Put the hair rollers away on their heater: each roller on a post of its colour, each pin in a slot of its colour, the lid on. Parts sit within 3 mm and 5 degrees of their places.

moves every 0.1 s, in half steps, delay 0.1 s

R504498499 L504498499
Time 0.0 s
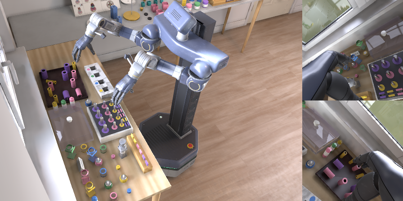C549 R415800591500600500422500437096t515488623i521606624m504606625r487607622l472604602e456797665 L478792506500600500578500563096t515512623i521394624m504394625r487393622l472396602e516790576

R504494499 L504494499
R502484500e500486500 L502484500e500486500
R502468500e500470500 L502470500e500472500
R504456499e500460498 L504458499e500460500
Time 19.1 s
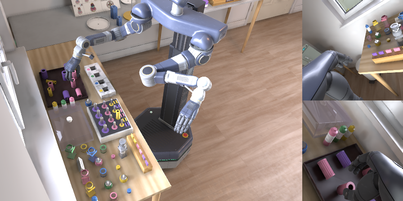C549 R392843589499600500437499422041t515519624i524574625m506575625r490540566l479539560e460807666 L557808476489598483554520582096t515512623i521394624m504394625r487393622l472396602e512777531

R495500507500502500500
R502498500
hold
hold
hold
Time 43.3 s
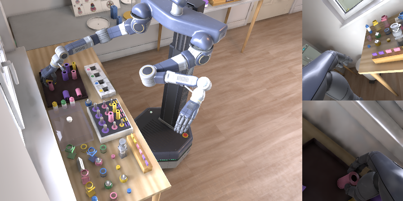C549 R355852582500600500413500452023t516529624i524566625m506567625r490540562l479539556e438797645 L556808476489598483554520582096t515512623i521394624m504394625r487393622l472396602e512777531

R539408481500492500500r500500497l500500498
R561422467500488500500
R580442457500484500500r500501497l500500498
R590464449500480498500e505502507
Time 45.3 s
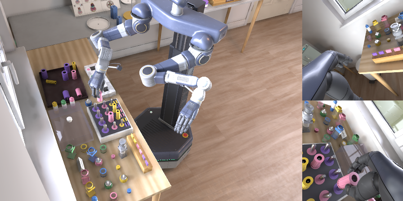C549 R445818531500600500461500408023t514529624i524566625m506567625r490542556l478542551e432793626 L557808476489598483554520582096t515512623i521394624m504394625r487393622l472396602e512777531

R532538486500494498500e512520488
R512528498t502517495m500490496r500501500
R502508502
R500500502
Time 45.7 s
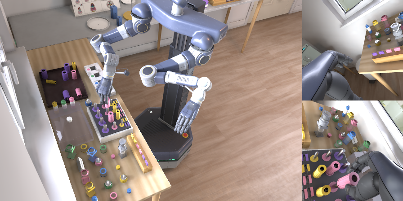C549 R454824526500600500467500406023t514529624i524566625m506567625r490543556l478542551e434796620 L557808476489598483554520582096t515512623i521394624m504394625r487393622l472396602e512777531

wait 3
R500498502
hold
R500498502
hold
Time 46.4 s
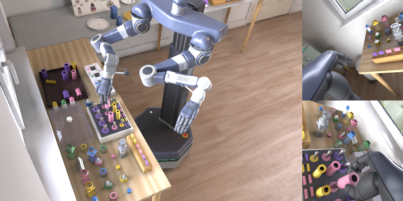C549 R454824526500600500467500406023t515529624i524566625m506567625r490543556l478542551e434796621 L557808476489598483554520582096t515512623i521394624m504394625r487393622l472396602e512777531

hold
R502514502498500502500
R503528504
R503530504498500502500
R502532502
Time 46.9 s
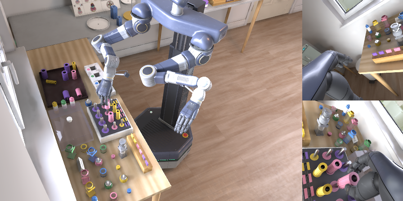C549 R454828526499600500467499406023t515529624i524566625m506567625r490543556l478542551e435798622 L557808476489598483554520582096t515512623i521394624m504394625r487393622l472396602e512777531

R502540502
R502548502e512518512
R502546502e510514510
R502534502
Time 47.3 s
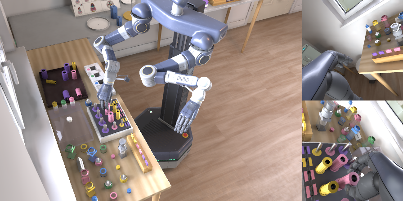C549 R454837526499600499467499406023t515529624i524566625m506567625r490543556l478542551e438802624 L557808476489598483554520582096t515512623i521394624m504394625r487393622l472396602e512777531

R500518502
hold
hold
R502498500
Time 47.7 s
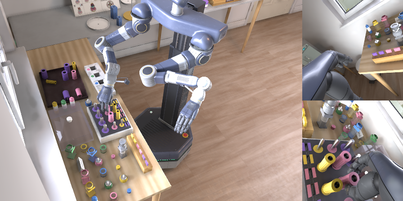C549 R454841526499600499467499406023t515529624i524566625m506567625r490543556l478542551e439804626 L557808476489598483554520582096t515512623i521394624m504394625r487393622l472396602e512777531

Rt502513496i499494498m500492497
Rt501504499i499498499m500497499
Rt500499500i500501500m500501500
Rt500498500i500502500m500502500
Rt500497500i500503500m500503500
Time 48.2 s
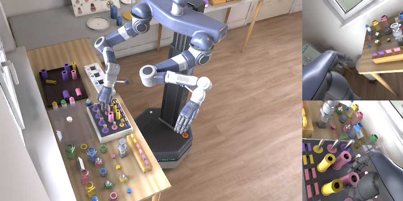C549 R454841526499600499467499406025t515527624i524566625m506568625r490543556l478542551e439804626 L557808476489598483554520582096t515512623i521394624m504394625r487393622l472396602e512777531

Ri500503500m500503500
hold
Rt500498500i500502500r500498503l500498504
R502494502r500497504l500499503
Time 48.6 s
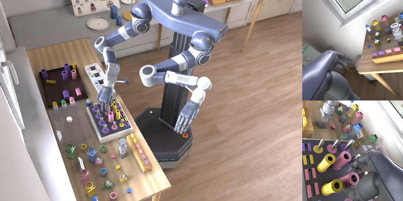C549 R454841526499600499467499406032t515524624i524570625m506571625r490543556l478542551e439804626 L557808476489598483554520582096t515512623i521394624m504394625r487393622l472396602e512777531

R502472502t500498500r500499505l501498506
R502448502i500501500r500499503
R502440502i500501501l500500503
R502444502r500500502l500500502
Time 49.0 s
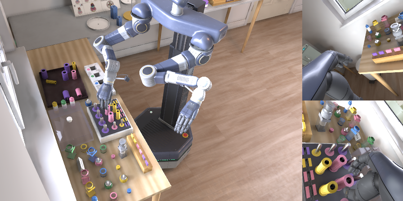C549 R454833526499600499467499406034t515522624i524571625m506572625r490541561l479539557e438802624 L557808476489598483554520582096t515512623i521394624m504394625r487393622l472396602e512777531

R502466500r500500502l500500502
Rr500500502
Rr500500502
Rr500500502
Rr500500502
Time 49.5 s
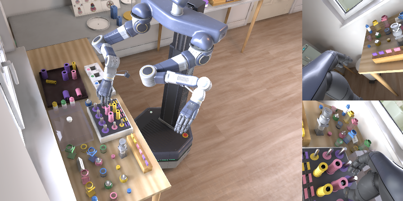C549 R454828526499600499467499406035t515522624i524572626m506572625r490540564l478539559e436799622 L557808476489598483554520582096t515512623i521394624m504394625r487393622l472396602e512777531

Re518524499
Re541552493
Re555564488
Re558560485
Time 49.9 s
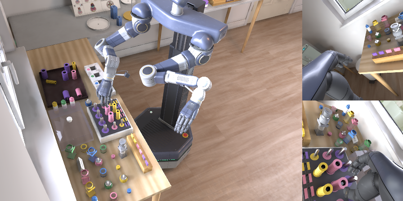C549 R454828526499600499467499406035t515522624i524572626m506572625r490540566l478539559e440804622 L557808476489598483554520582096t515512623i521394624m504394625r487393622l472396602e512777531

Re558554483
R500498502e558546481
Re557540479
Re555534480
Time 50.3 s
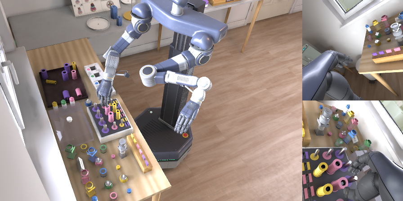C549 R454828526499600499467499406035t515522624i524572626m506572625r490540566l478539559e453816618 L557808476489598483554520582096t515512623i521394624m504394625r487393622l472396602e512777531

Re553530478
Re551524479
Re547520479
Re536514485
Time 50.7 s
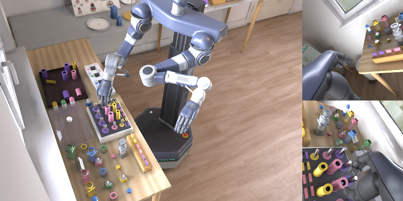C549 R454828526499600499467499406035t515522624i524572626m506572625r490540566l478539559e465823614 L557808476489598483554520582096t515512623i521394624m504394625r487393622l472396602e512777531

hold
hold
R500496502
R499472504
